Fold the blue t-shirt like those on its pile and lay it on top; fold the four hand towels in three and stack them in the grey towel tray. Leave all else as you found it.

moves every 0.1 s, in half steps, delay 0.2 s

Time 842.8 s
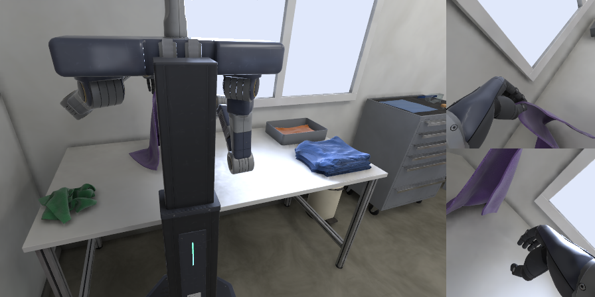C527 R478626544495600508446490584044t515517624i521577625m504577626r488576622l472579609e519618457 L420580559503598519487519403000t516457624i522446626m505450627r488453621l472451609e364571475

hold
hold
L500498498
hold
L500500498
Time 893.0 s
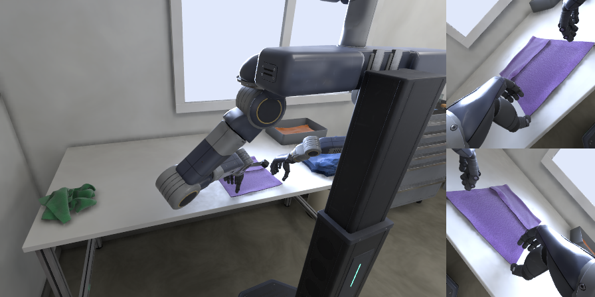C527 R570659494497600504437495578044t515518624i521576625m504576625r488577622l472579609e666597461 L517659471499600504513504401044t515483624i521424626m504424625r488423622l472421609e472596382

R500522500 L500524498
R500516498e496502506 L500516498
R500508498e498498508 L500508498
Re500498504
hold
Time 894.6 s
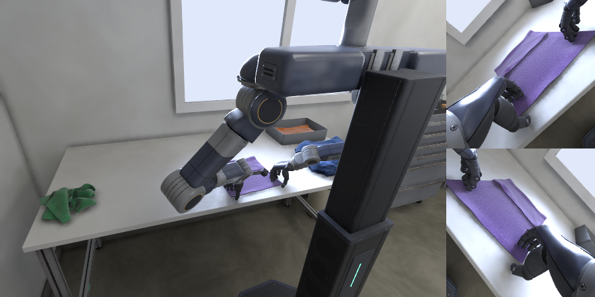C527 R570667494497600504437494578043t514518624i521576625m504576625r488577622l472579609e665598461 L518667471500600505514505401044t515483624i521424626m504424625r488423622l472421609e474598382

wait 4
R500504500t500504500i500495500m500495500r500495500l500495500 L500506500t501495501i500506500m500505500r500505500l500506500
R498504502 L500506502t501495500
R496504504t500505500i500495500m500495500r500495500l500495500 L498506504i500506500m500505500r500505500l500506500
R498504506i500495500m500495500r500495500l500495500 L498506506t501494500i500506500m500505500r500505500l500506500
R498504506t500504500i500495500m500496500r500495500l500495500 L498506506i500506500m500505500r500505500l500505500
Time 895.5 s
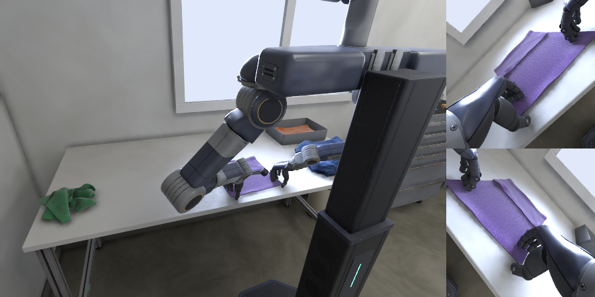C527 R570667494496600504437495578038t515519624i521572625m504572625r488572622l472574609e664599461 L518667472500600505514505401039t514482625i521428626m504428625r488427622l472427609e474598383

R498504506t500504500i500495500m500496500r500495500l500495500 L498504506t500495500i500506500m500505500r500505500l500505500
R498504504t500505500i500495500m500496500r500495500l500495500 L498504504t500494500i500507500m500505500r500505500l500505500
R498506504t500505500i500495500m500496500r500495500l500495500 L498506504t500494499i500507499m500505500r500505500l501505500
R498506506t500506500i500495500m500496500r500495500l500495500 L498506504t500494499i500507499m500505500r500505500l501505500
R498506506t501506500i500495500m500496501r500495500l501495500 L498504504500500502500t500494500i500507500m500505500r500505500l500505500
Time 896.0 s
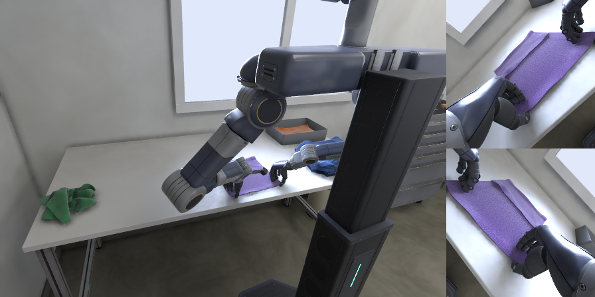C527 R569667496496600504437495578027t514523625i521565625m504565625r488564622l472566609e664599462 L518667474500600505514505401025t515477625i521437626m504436625r488435622l472435609e474599384

R498506506t500506500i500495500m500496501r500495500l501495500 L498504504i500505500m500505500r500506500l500504500
R498506504t500507500i500495500m500496501r500495500l500495500 L498506504t500496500i500506500m500504500r500506500l500505500
R498506504t500506500i500494500m500495500r500495500l500495500 L498506504t500494500i500506500m500505501r500506500l500505500
R498506504t500507500i500494500m500495500r500494500l500495500 L498504504t500494500i500506500r500506500l500505500
R498506504t500507500i500494500m500495500r500494500l500495500 Lt500494500i500506498m500505500r500506500l500505500
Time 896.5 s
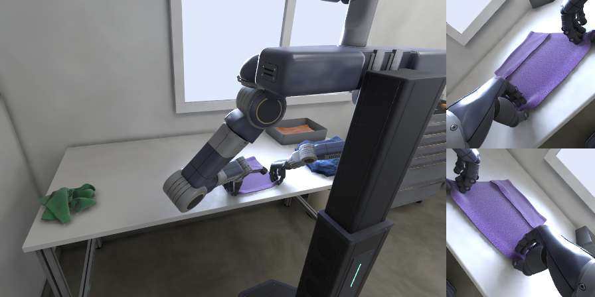C527 R568667497496600504437494578012t515531625i521557626m504558625r488556622l472558609e662600462 L517667475499600506513506401010t515470624i521446626m504444625r488444622l472443609e475599385

Rt500507499i500494499m500496500r500494500l500495500 L500506500t500493500m500506500r500506500l500505500
Rt500509499i500494498m500495500r500495499l500495500 Lt500497499l500504500
Rt500505499i500498499m500495500 Lt501488497i499505499m500503499
Rt500506499m500499500 Lt503471488i498515494m501507496
Rt502523492i499489496m500495497 L500504496t506457478i497522489m501510494
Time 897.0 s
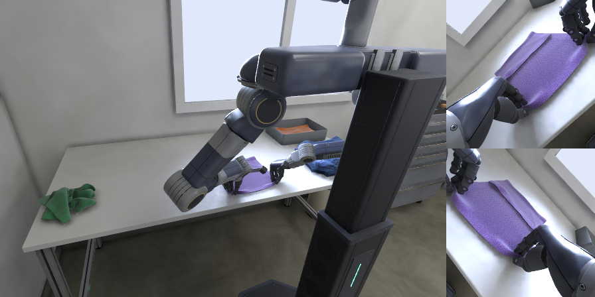C527 R567667498496600504437494578003t515534626i521552626m504552626r488548622l472550609e662600463 L517667476499600506513506401003t515467626i521449625m504450626r488452622l472450609e475600385

R504506498t505538482i498480491m500491494 L498504496t507453473i498525487m501512493
Rt507548472i497474487m501487493
Ri497475487
hold
hold
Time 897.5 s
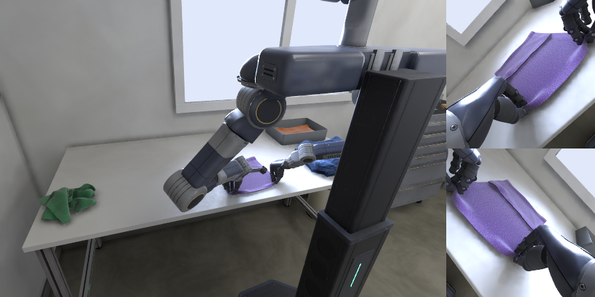C527 R567667498496600504437494578000t515536625i521550626m504552625r488547621l472549609e662600463 L517667476499600506513506401000t515465625i521450626m506450625r488453622l472451609e475600385

Rt506547473i497475487
R502500500 L500500500
R502492502498502498500m500487493 L498492502498500500500
R498482508i497474486m500486493 L498480506496500498500
R496470510496500496500 L496470510496502498500
R494464514496500496500 L494464514494502500500
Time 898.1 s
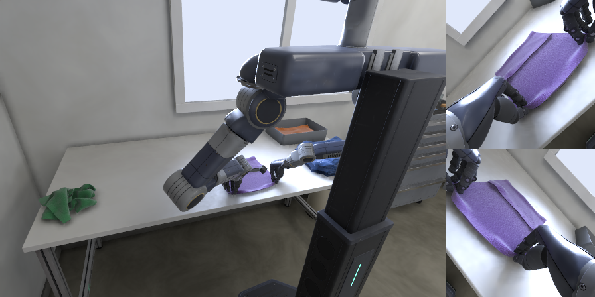C527 R567666498497600503438496578000t516537625i521551626m508552626r488547621l472549609e662600464 L517666477499600504514504401000t515465625i521450626m507450625r488453622l472451609e474599386

R492462518496500496500 L492462518494500500500
R492464522496500496500 L492462522494500500500
R490464526496500496500 L488464524494500500500
R488466528496500496500 L488466528496500498500
R486470530496500496500 L487470532496500498500
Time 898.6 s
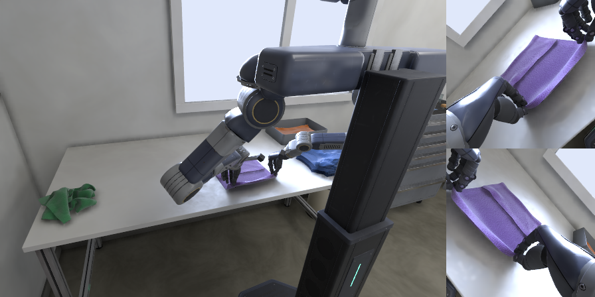C527 R565656504501600499438501578000t516537625i521551626m509552626r488547621l472549609e659599470 L515656482500600499513499401000t515465625i521450626m507450625r488453622l472451609e471598393

R487474534 L485474532494500500500
R485480534496500498500 L485480534494500500500
R485486536496500496500 L485484536494500500500
R485488538496500496500 L485486538494500500500
R485488540496500496500 L483490540496500500500
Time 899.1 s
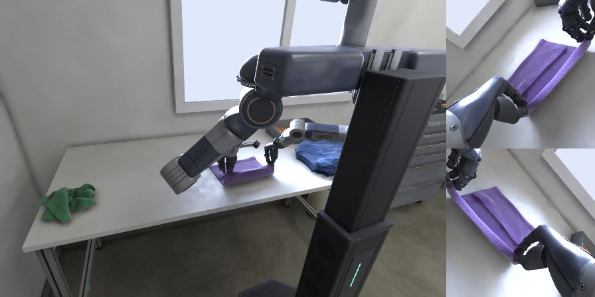C527 R561649513504600495438506578000t516537625i521551626m509552626r488547621l472549609e652599478 L510649491501600493513493401000t515465625i521450626m507450625r488453622l472451609e469596403

R485490540496500496500 L483492540496500500500
R485494540496500496500 L483494540494500498500
R485500540496500496500 L483498540494500498500
R485504540496500498500 L483502540494498500500
R485508538496500498500 L485508538494498500500e499482544
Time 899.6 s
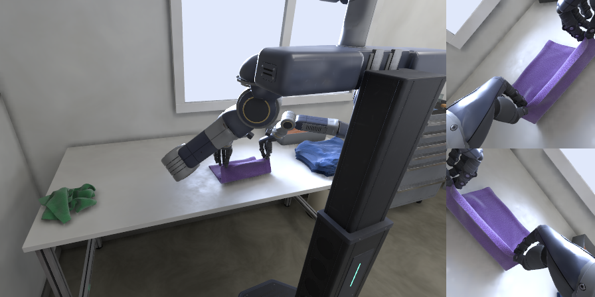C527 R557647524508599491438512578000t516537625i521551626m509552626r488547621l472549609e644595488 L505647502502599488512487402000t515465625i521450626m507450625r488453622l472451609e468593415

R485514538496500496500 L485514538496500500500e501482542
R485518538496502496500 L483518538496500500500
R485520536496502496500 L485520536494500498500
R487522534496500496500 L485522534494500498500
R487524532e466484525 L487524532496500500500
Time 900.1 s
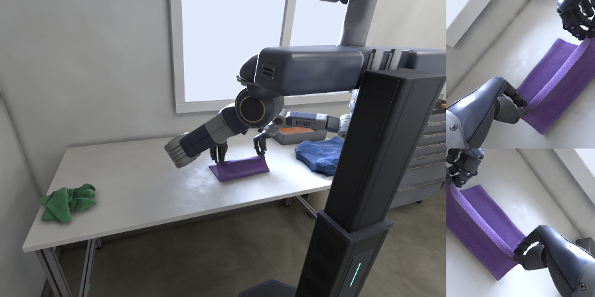C527 R552651535511598486439518577000t516537625i521551626m509552626r488547621l472549609e635592495 L501651513502598482513482403000t515465625i521450626m507450625r488453622l472451609e469589427

R487526532498500498500e466486521 L486526530496500500500
R490526528496500498500 L486526528496500500500
R490526524496500498500 L488526526496500500500
R492524520498500498500 L492524520
R494520514500500498500 L494518514498500500500
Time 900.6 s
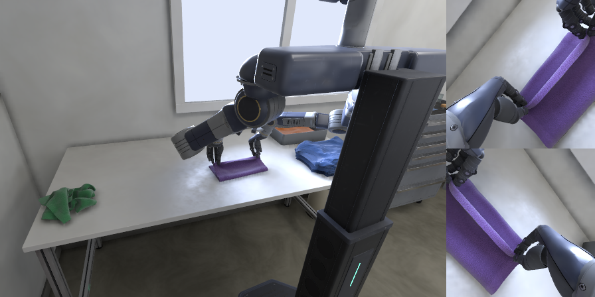C527 R548658544514597482440523576000t516537625i521551626m509552626r488547621l472549609e626589500 L497658522503597477513476404000t515465625i521450626m507450625r488453622l472451609e473588436

R496510508 L496512508
R500504502500500500500 L498504502
R502500500
hold
hold
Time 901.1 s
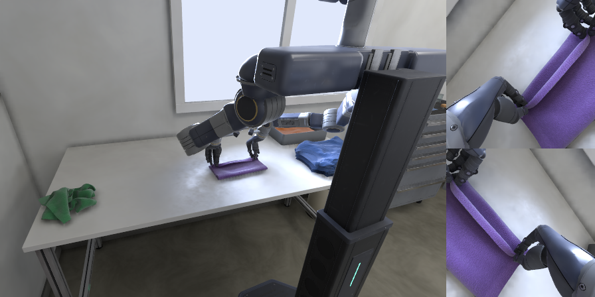C527 R547662547515597481440525576000t516537625i521551626m509552626r488547621l472549609e623589500 L495662525503597475513475404000t515465625i521450626m507450625r488453622l472451609e475587439

hold
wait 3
R502496498t505541477i497478489m496489494r499503501l499502501 L500496498t505459478i498521490m498509495r500497500l499498501
R502494500t501518491i500499499m496502498r499509501l497512502 L500494498t502481492i500502498m498495499r499488501l497487502
R500494502t499488499i500521501m498517500r499526502l498524501 L500494500t500509499i500479501m499480501r498470502l499474501
R498496504t499475500i499525499m500522500r500527501l501525499 L498494504t500522500i500473500m500476501r500472500l501474499
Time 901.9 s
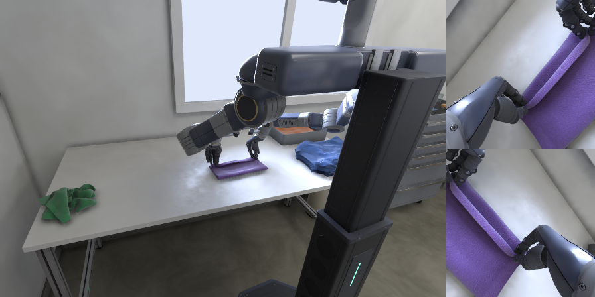C527 R547661548515597481440525576000t516538625i522553626m504553625r487550622l471553611e623589501 L495661525503597475513475404001t515464625i521449626m504449625r487448622l470447610e475587439

R498496504t500471501i498522498m500518500r501517499l502516499 L498494506t500527501i499474499m500481500
R498496506t500484500i499512499m499513500r501510498l501510499 L498496506t500515500i500487498m500487499r501494498l502491499
R498496504t500496500i500504500l501506499 L498496506t500504500i500496500m500494500
R496494504t500501500l501503499 L498496506t500499500
R496494504m500501500 L498494504i500501500r500499500
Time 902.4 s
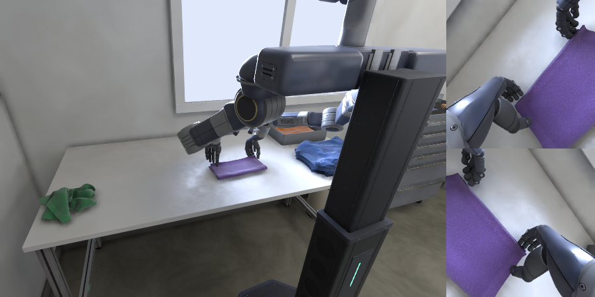C527 R546661549516597481440525576051t515513624i521580625m504579625r487579622l472581610e622588501 L495660527503597475513475404052t515487624i521420625m504421625r487421622l472418610e476586440

R498496506 L498494504
R498494508 L496494508
R496490510 L496492510
R496488510 L496490510
R496490510 L496488510
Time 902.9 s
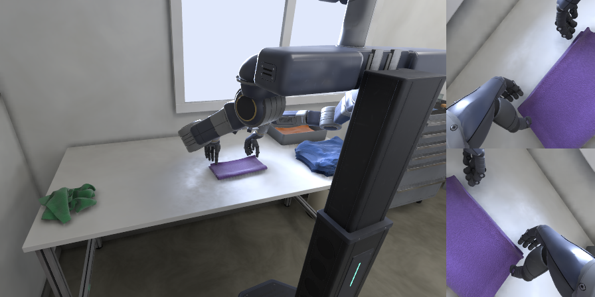C527 R545659552516597481440525576050t515514624i521579626m504580625r487580621l472582609e620586502 L494659530503597475513475404050t515486624i521421625m504420625r487420622l472418610e476585442

R496490510 L496488510
R496490508 L496490508
R498492504 L496494504
L500496500
R500498498
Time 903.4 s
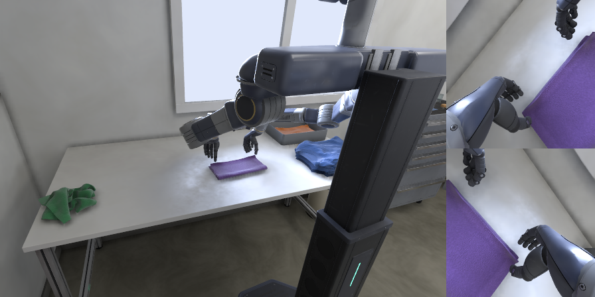C527 R544657555516597481440525576050t515514624i521579626m504580625r487580621l472582609e618585503 L492657533503597475513475404050t515486624i521421625m504420625r487420622l472418610e477584445

hold
hold
R498500492502498502500 L506500496504500500500
R492502488506496504500 L512502494508502500500e494502492
R490504484508494506500 L516506492510504502500
R490506482510492508500 L518508490512504502500
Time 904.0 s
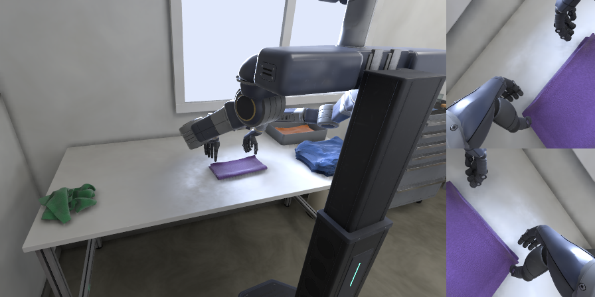C527 R543657554514597483438522576050t515514624i521579626m504580625r487580621l472582609e618586503 L494657532503597478512478403050t515486624i521421625m504420625r487420622l472418610e476584443

R492510484510492510500 L514510490514504502500
R494512488510492510500 L510512494514504502500
R498516492e506506496 L506516496
R500518496502498502500 L504518498504500500500
R500516500 L500516498
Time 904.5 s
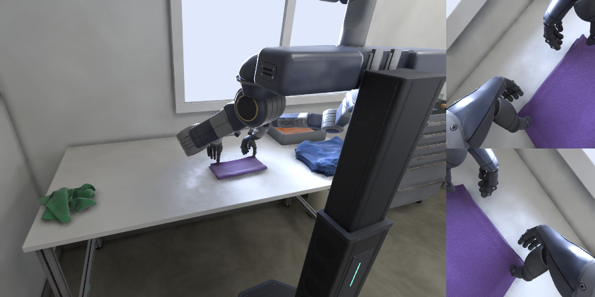C527 R540661551508599492432512573050t515514624i521579626m504580625r487580621l472582609e622589500 L497661531501599488509488401050t515486624i521421625m504420625r487420622l472418610e475588438

R500512498 L500512498
R502506498
L502500498
hold
hold
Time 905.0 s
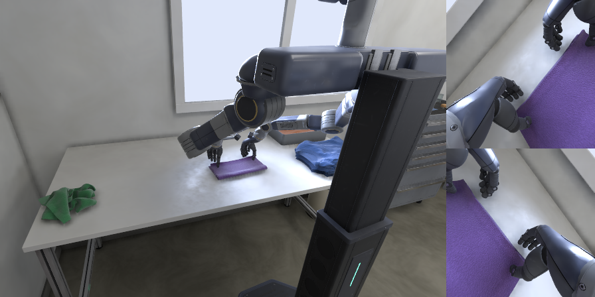C527 R541664551508599492432511573050t515514624i521579626m504580625r487580621l472582609e621590500 L497664532501599489509489401050t515486624i521421625m504420625r487420622l472418610e476589438

R500500498 L500500498
R500504496 L500504496
R502506496 L502506496
R502506498 L500508496
R502504498 L500506498
R502504496 L502504498
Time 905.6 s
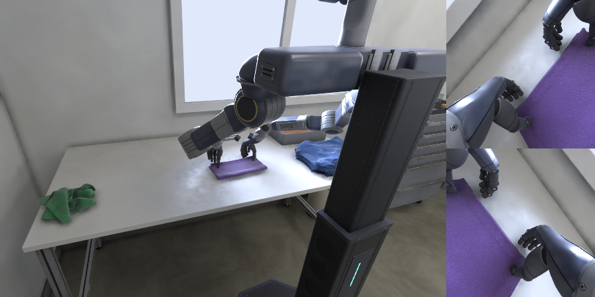C527 R540665551508599492432511573050t515514624i521579626m504580625r487580621l472582609e621590499 L497665531501599489509489401050t515486624i521421625m504420625r487420622l472418610e477590438

R502504498 L502502498
R502504498 L500504498
R502504498 L500504498
R502506498 L500504496
R502506498 L500504496
